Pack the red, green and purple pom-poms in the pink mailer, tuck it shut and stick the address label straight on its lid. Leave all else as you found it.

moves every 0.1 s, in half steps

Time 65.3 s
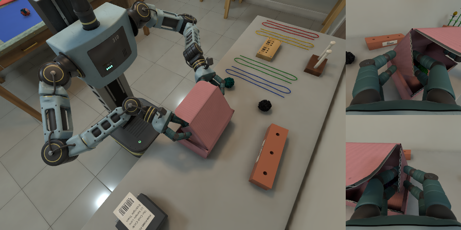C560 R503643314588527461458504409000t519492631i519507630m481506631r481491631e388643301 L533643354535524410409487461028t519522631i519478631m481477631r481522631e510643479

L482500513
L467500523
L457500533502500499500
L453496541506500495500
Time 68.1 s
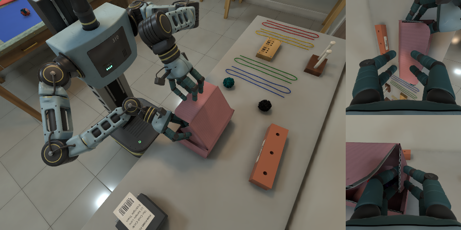C560 R503643313588527461458504409000t519492631i519506630m481507631r481492630e388643301 L507615335543584468430554548028t519522631i519478631m481478631r481522631e507597419

L495526483502502496500
L499516496
hold
hold
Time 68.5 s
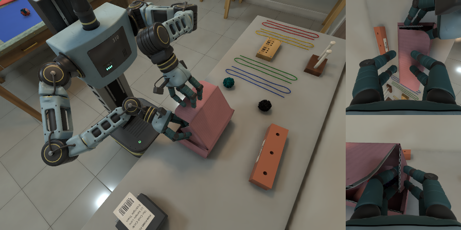C560 R503643314588527461458504409000t519492631i519507630m481507631r481492630e388643301 L507618332544584469432554549028t519522631i519478631m481478631r481522631e506598417

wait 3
L500500503
L501500504
hold
hold
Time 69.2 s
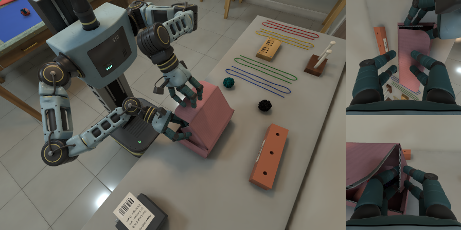C560 R503643313588527461458504409000t519492631i519507630m481507631r481492630e388643301 L507618332544584468432555549028t519522631i519478631m481478631r481522631e506598418

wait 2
Rt500505498i500496499m500494498r500507497
Rt500499500i500499500m500501500r500501500
Rt500498500i500502500m500502500r500498500
Rt500496500i500504500m500504500r500496500
Rt500490500i500512500m500512500r500490500
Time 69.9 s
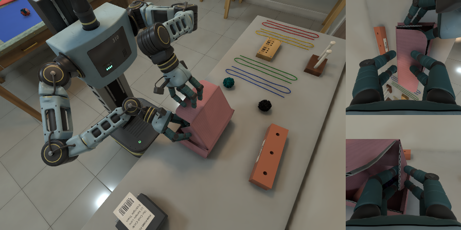C560 R503643313588527461458504409003t519489631i519508630m481509631r481490631e388643301 L507618332544584468432554549028t519522631i519478631m481478631r481522631e506598418

Rt500482500i500521500m500522499r500481500
Rt500485500i500517501m500517500r500484500
hold
Ri500504500
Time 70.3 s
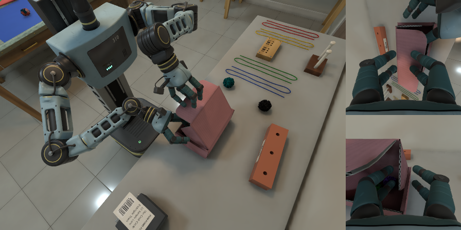C560 R503643313588527461458505409038t519472631i519527631m481527631r481473631e388643301 L507618332544584468432554549028t519522631i519478631m481478631r481522631e506598418

Rm500501500
R495498504500496500500 L500500503
R490498506502492499500 L500502503
R479500513503482497500e460502497 L500504503
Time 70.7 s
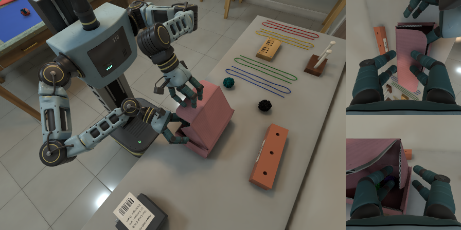C560 R502643314589527463461505408039t519472631i519528631m481528631r481472631e387642300 L507619332544584468432554549028t519522631i519478631m481478631r481522631e506598418

R468500518505472496500e435496496 L500506503500502500500
R458500521507464496500
R452498521510462496500
R450498509516470500500
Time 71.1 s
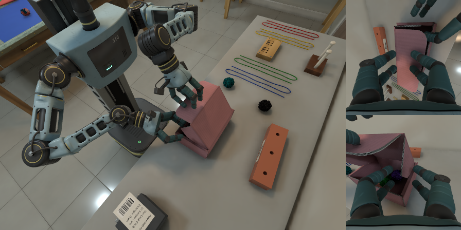C560 R495643317595527483480510403039t519472631i519528631m481528631r481472631e374640299 L507619332544584468432554549028t519522631i519478631m481478631r481522631e506599418

R452496494522484504500
R459496477528500510500
R470496465530512516500
R481496461533520519500
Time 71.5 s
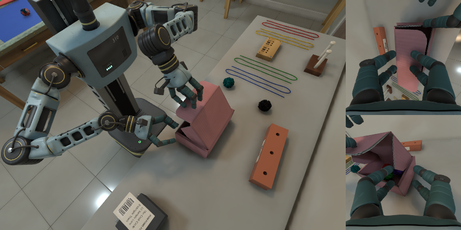C560 R488643313593535488478525406039t519472631i519528631m481528631r481472631e365632298 L507619332544584468432554549028t519522631i519478631m481478631r481522631e506599418

R491498460535522522500
R501498462535524522500
R508500464535524522500
R513500467535524522500
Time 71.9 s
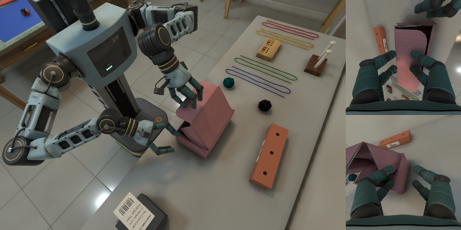C560 R488644306586549485462540417039t519472631i519528631m481528631r481472631e367630297 L507619332544584468432554549028t519522631i519478631m481478631r481522631e506599418

R519502467535524522500e554502492
R523502469535524522500e560500493
R527502471535524522500
R530504471534524521500
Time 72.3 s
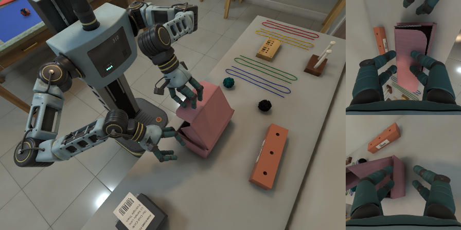C560 R492644301577562485447550431039t519472631i519528631m481528631r481472631e377630296 L507619332544584468432554549028t519522631i519478631m481478631r481522631e506599418

R533504474534524521500
R534504475533526522500
R537504475534526523500
R537504475535524522500
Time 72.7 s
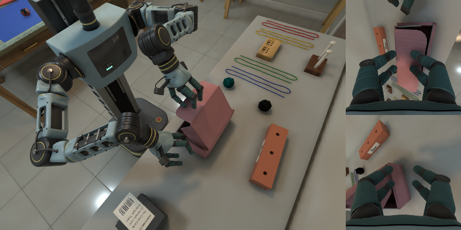C560 R498646296566574489431554451039t519472631i519528631m481528631r481472631e390631296 L507619332544584468432554549028t519522631i519478631m481478631r481522631e506599418

R538504477534524521500
R540506478534524521500
R540506478534524521500 Lt500501500
R540506478534526521500
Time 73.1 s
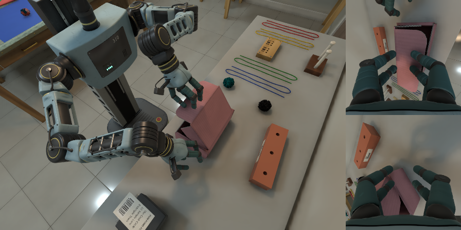C560 R505648291553585499418552477039t519472631i519528631m481528631r481472631e403628299 L507619332544584468432554549028t519522631i519478631m481478631r481522631e506599418

R541506480534526521500
R539510484531524520500
R539514490529522517500
R537524502523518514500
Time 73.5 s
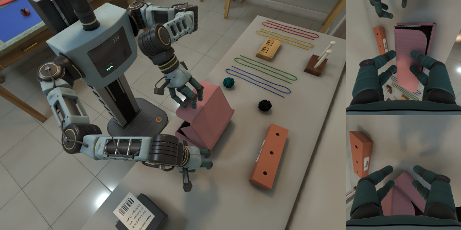C560 R512650288543590510410544498039t519472631i519528631m481528631r481472631e417623305 L507619332544584468432554549028t519522631i519478631m481478631r481522631e506599418

R534534521516512510500
R528540532508508506500
R520538538 L498500504
R511530533
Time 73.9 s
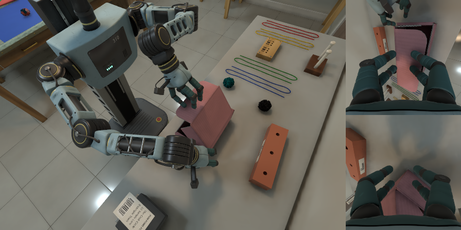C560 R517657293540591513408540505039t519472631i519528631m481528631r481472631e424623309 L507619332544584468432554549028t519522631i519478631m481478631r481522631e506599418

R504520526
Lt499500500
hold
R498500504
hold
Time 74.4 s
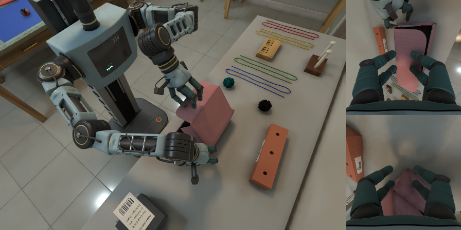C560 R517659295540591513408540505039t519472631i519528631m481528631r481472631e423626309 L507620332544584468432554549028t518522631i519478631m481478631r481522631e506599418

hold
Lt501501500
hold
hold
hold
Lt500500501
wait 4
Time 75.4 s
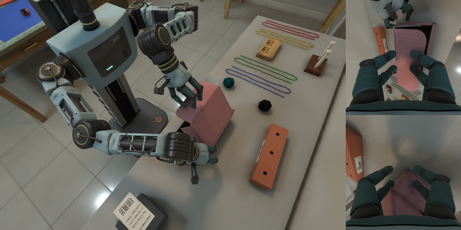C560 R517659295540591513408540505039t519472631i519528631m481528631r481472631e423626309 L507619332544584468432554549028t519522632i519478631m481478631r481522631e506599418

L503506500t500507500i500494500m500494500r500506500
L506514498t500508499
L513528494t500509499
L518538490
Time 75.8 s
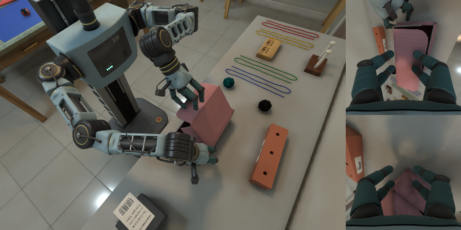C560 R517659295540591513408540505039t519472631i519528631m481528631r481472631e423626309 L508622332544584468432554549039t519528631i519473631m481473631r481527631e507600418

L519546488497500497500t500504500
L516550491495500491500
L504552499488500484500t500498500i500505499m500505499r500496499
L492558507483500478500t500494499i500509498m500510498r500491498
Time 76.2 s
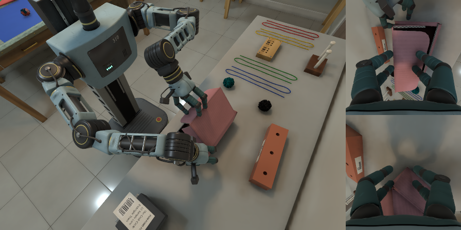C560 R517659295540591513408540505039t519472631i519528631m481528631r481471631e423626309 L510628330547582467434557548044t519532631i519472631m481472631r481528631e508603419

Rr500502500 L485560513478500472500t500492499
L477560520476500470500t500493499i500509498m500510498r500491498
L475556520482500476500t500493499i500509498m500510497r500490498
Rr500503500 L475548520490502485500t500493499i500509498m500511497r500490498
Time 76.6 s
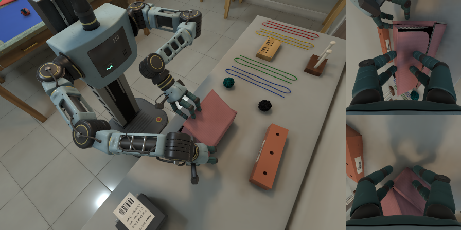C560 R517659295540591513408540505039t519472631i519528631m481528631r481470631e423626309 L507639332560567457446574539029t519525630i519480629m481479630r481521629e511608423

L476534518501502502500i500507499m500508499r500493499
L478532517513500518500t500500501i500507499m500509499r500499501
Rr500503499 L482534513524500530500t500503502i500508499m500510499r500503502e498518494
R500502500 L484536512527500537500t500508502i500501500m500502500r500513503e496520493
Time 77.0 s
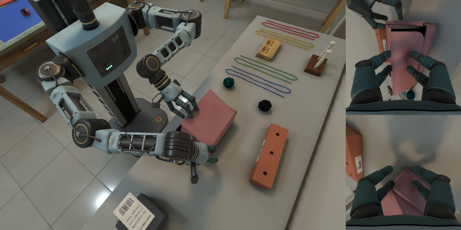C560 R517658296540591513409540505039t519472631i519528631m481528631r481471631e424626310 L504641335557571458443571541039t519522630i519467631m481466632r481516629e511609423

Re499496498 L485544510526500536500i500506500m500507499e495524491
L487550509525500531500i500513499m500515498
Rr500504499 L489556509520500525500i500522499m500524499
Rr500505499 L492562507517502520500i500531499m500533499r500502500
